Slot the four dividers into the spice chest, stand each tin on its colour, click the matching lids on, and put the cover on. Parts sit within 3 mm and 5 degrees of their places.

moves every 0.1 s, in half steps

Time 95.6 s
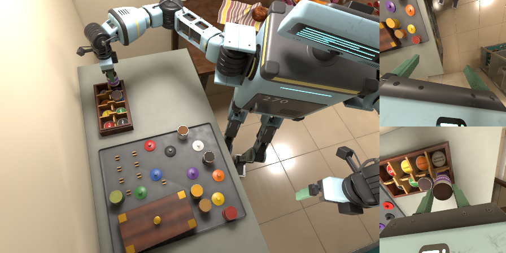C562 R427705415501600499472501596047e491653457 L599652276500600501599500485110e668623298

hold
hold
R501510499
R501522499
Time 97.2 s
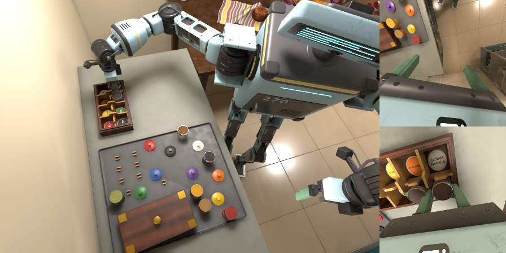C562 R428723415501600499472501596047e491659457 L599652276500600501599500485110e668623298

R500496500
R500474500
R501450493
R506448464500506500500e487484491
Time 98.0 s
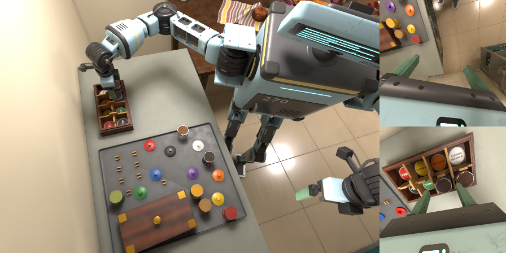C562 R430711396500600499482501598064e485656451 L599652276500600501599500485110e668623298

R516500395500518500500e459496448
R518502393500516500500e459496442
R516500392500516500500e458492436
R516502392500518500500e460494429
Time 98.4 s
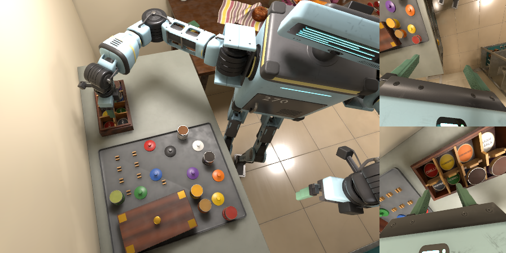C562 R434711376500600500493500600064e475655438 L599652276500600500599500485110e668623298

R516500392500518500500e464492428
R519500392500516500500e466490422
R519500392500516500500
R516500392500518500500
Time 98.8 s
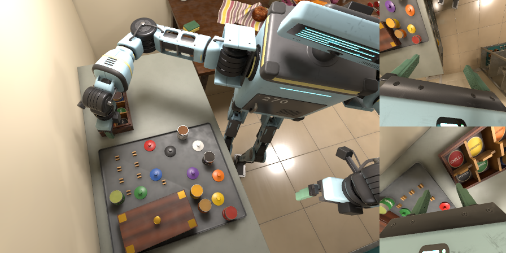C562 R437711352501600500506500600064e468652420 L599652276500600501599500485110e668623297

R516500392499518501500
R518502393499516501500
R516502395500516500500
R516500392500518500500
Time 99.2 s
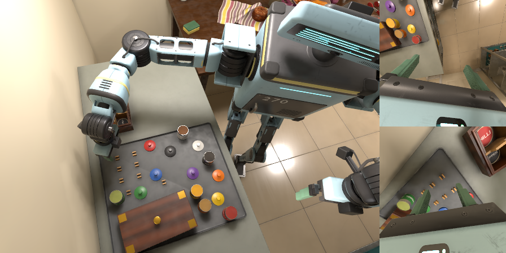C562 R441711326500600500521500598064e464649399 L599652276500600501599500485110e668623298

R518500393500518500500e505484398
R518502393499516501500
R516502395499516501500
R517510403500512500500
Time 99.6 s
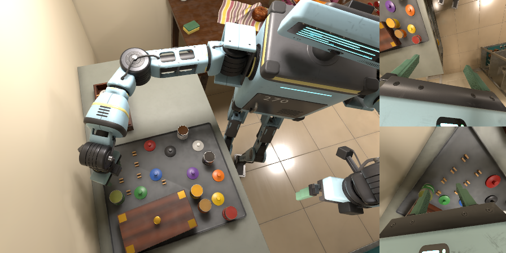C562 R445711303500600500533500594064e466647376 L599652276500600501599500485110e668623298

R513510413500508500500
R511516436
R507518457
R502514480
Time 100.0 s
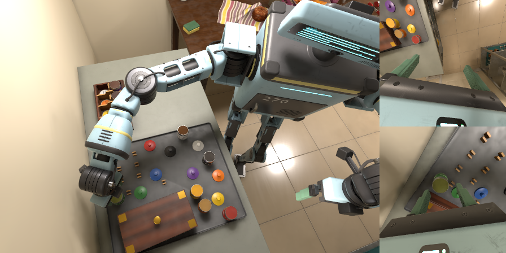C562 R447715288501600501537499593064e472648360 L599652276500600501599500485110e668623298

R501504493
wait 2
R499500501
hold
R499500501
R499500501
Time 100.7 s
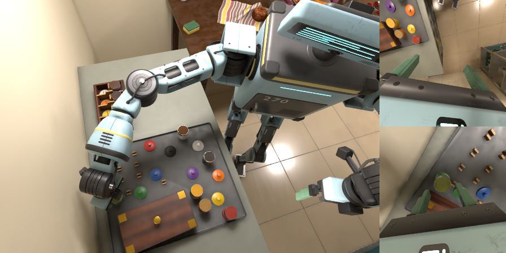C562 R447715288500600500536500593064e473649359 L599652276500600501599500485110e668623298

R499500501
hold
hold
R500512500
R501526499
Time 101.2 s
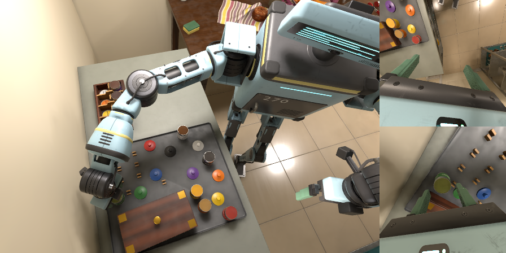C562 R447716288500600500536500593064e473649359 L599652276500600501599500485110e668623298

R501536499
R500536497
R500528500
R500516500499500501460
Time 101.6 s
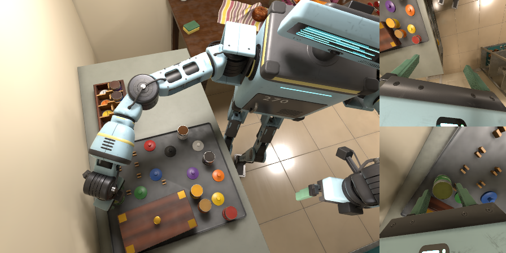C562 R447723287500600500536500593064e473652358 L599652276500600501599500485110e668623298

R500506500499500501460
R500504500500500500460
R500502500500500500460
R500502500500500500490
R500502500500500500490
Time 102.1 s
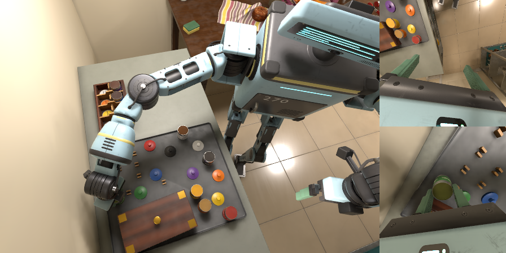C562 R447724288500600500537500593047e473652358 L599652276500600501599500485110e668623298

R500502500500500500490
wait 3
R500474500
R499446501
R499422513500496500500e488462522
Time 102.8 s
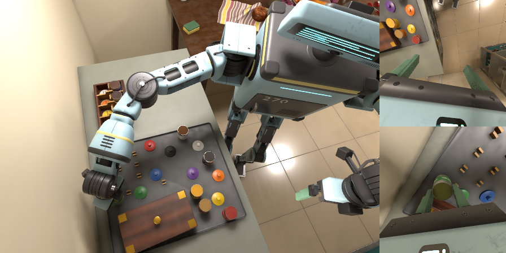C562 R447718287500600500537500593047e473650359 L599652276500600501599500485110e668623298

R497416533501494499500
R493424560500488500500
R490444584500482500500
R486466602500480500500
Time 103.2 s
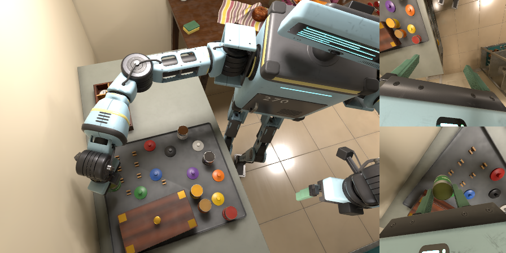C562 R446703299499600500528501596047e467644374 L599652276500600501599500485110e668623298

R487482608501478499500
R488492607501478499500
R488496607501478499500
R487498611500478500500
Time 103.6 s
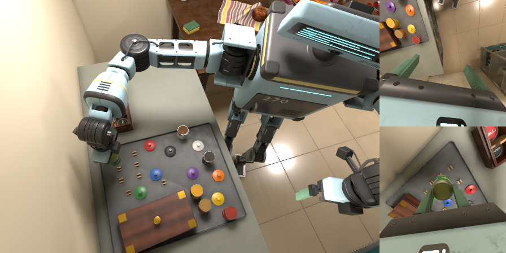C562 R443701323500600500512500599047e464647397 L599652276500600501599500485110e668623298

R487498608499478499500
R487500608501478499500e513528597
R487500608501478499500e520532590
R488500609501478499500e527532588
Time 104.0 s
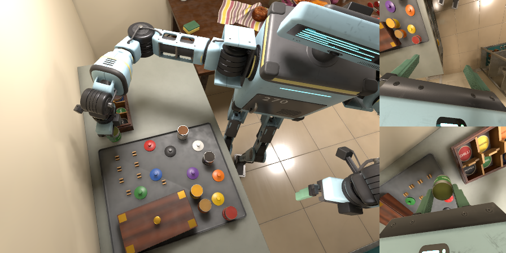C562 R440701347500600499495501600047e467653419 L599652276500600501599500485110e668624297

R488498607500478500500e532524585
R488502609500478500500e537522581
R488502607500478500500
R488504598501482499500e539496569
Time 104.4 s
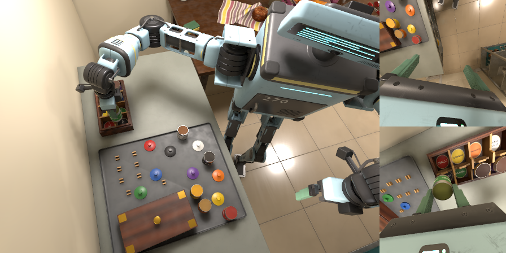C562 R438701370500600499478501598047e475658437 L599652276500600501599500485110e668623298

R490510587503486500500
R492514564
R493518543500498500500
R496514521
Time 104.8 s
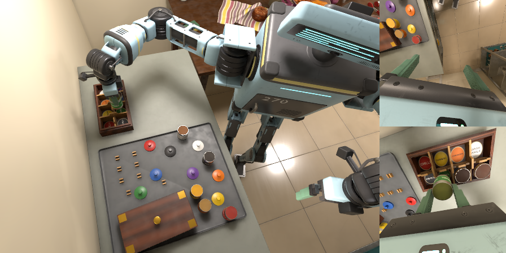C562 R436704385501600499472501596047e482657446 L599652276500600501599500485110e668623298

R499504507
hold
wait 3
R501500499
hold
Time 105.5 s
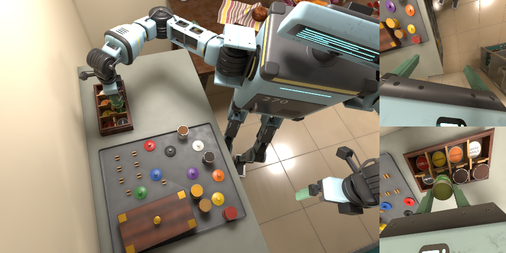C562 R436705386501600500472501596047e482657447 L599652276500600501599500485110e668623297

R501500499
hold
hold
R500510500
R500524500
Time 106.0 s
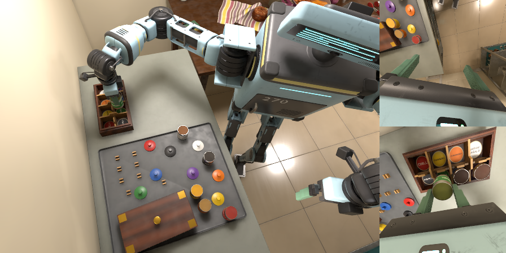C562 R436706385501600500472501596047e482657447 L599652276500600501599500485110e668623297

R501542501499500501500e504512504
R501556501e506514505
R500560500e501514499
R500556500
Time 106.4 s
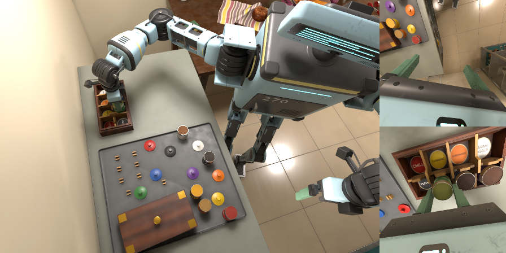C562 R436717386500600499472501596047e483659447 L599652276500600501599500485110e668623298

R499540499500498500500
R500524500
hold
hold
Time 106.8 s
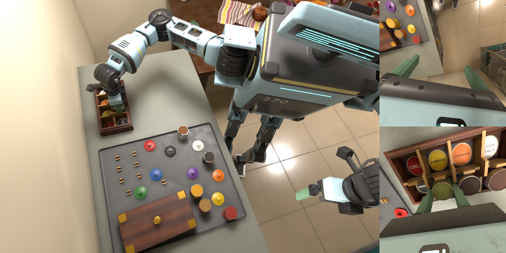C562 R436723385500600499472501596047e483660447 L599652276500600501599500485110e668623298

R500502500
hold
R500502500500500500510
R500502500500500500504
R500498500
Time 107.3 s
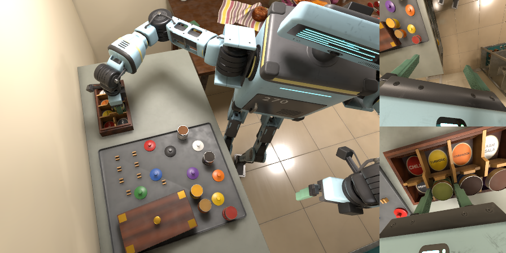C562 R436723385500600500472501596050e482660447 L599652276500600501599500485110e668623298

R500474500
R503450497500498500500e502494504
R515448484500488500500e497496497
R527460471500474500513e496494496
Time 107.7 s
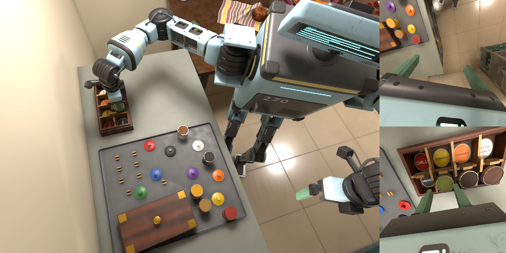C562 R438714383500600499465501594051e482659447 L599652276500600501599500485110e668623298

R538476462501466499500e491494489
R540486458500462500500e490494488
R541494459500462500500e490494488
R542496458500462500500e487494482
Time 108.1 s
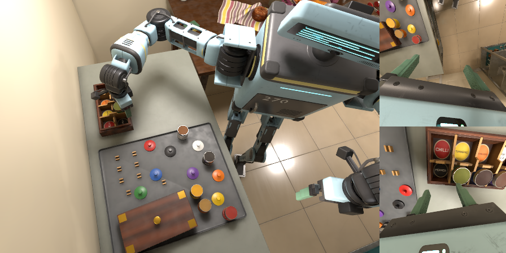C562 R447711374500600499441500581064e480658445 L599652276500600501599500485110e668623298

R542498458501462499500e487498482
R541498456501462499500e484496476
R540498458499462499500e485494478
R540500458499462499500e485496478
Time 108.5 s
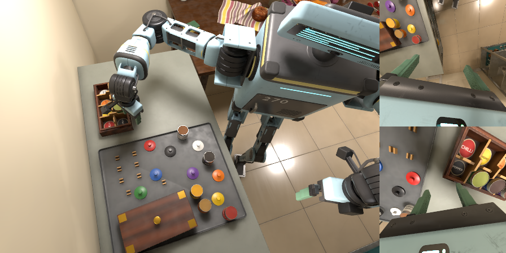C562 R456710365500600500420501560064e477657440 L599652276500600501599500485110e668623298

R541502459500462500500e483500471
R541500456500462500500
R541500456500462500500
R541500459500464500500
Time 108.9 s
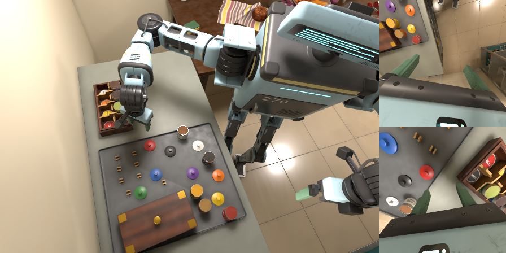C562 R464711356500600500407500535064e473655433 L599652276500600501599500485110e668623298

R541500459499464499500
R541500456499462499500
R540500458501462499500
R541500459500462500500
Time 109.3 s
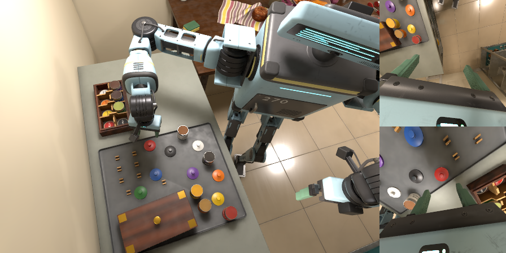C562 R472711348500600500401500511064e469653425 L599652276500600501599500485110e668623298

R541500459500462500500
R541500456500462500500
R541500456500462500500
R541500456500462500500
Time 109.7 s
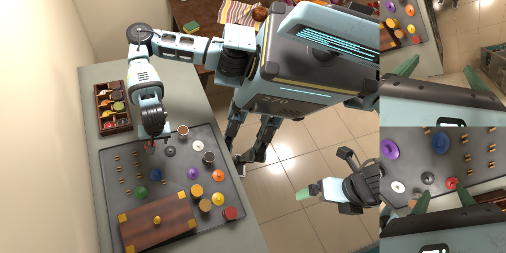C562 R482711337500600500402500479064e466651414 L599652276500600501599500485110e668623298

R541500459499462499500
R541500459499462499500
R541500459500464500500
R540500458500464500500
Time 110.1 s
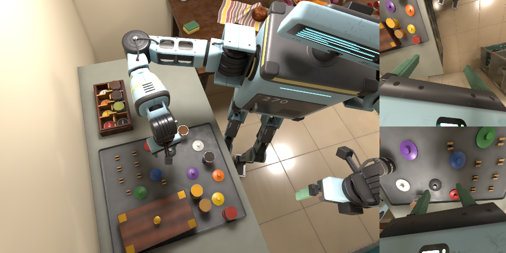C562 R491711328500600500412500453064e464649402 L599652276500600501599500485110e668623298

R541500456500462500500
R541500456500462500500e499486439
R540500458500462500500
R540498458499462499500
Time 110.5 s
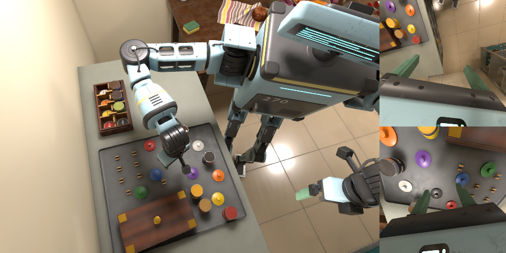C562 R500710319500600500429500429064e464647388 L599652276500600501599500485110e668623298

R541502459499462499500
R541500456500462500500
R541502456500462500500
R541502459500464500500
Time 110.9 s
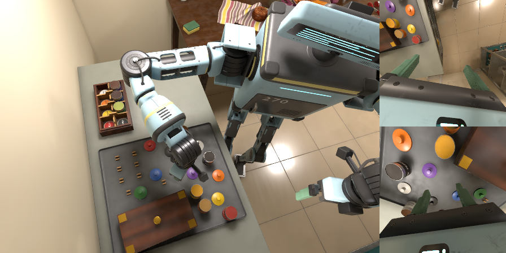C562 R509711309500600500452500412064e467645375 L599652276500600501599500485110e668623298

R541502459500464500500
R540502458500464500500
R542506455499472499500e525492441
R544510453499480499500
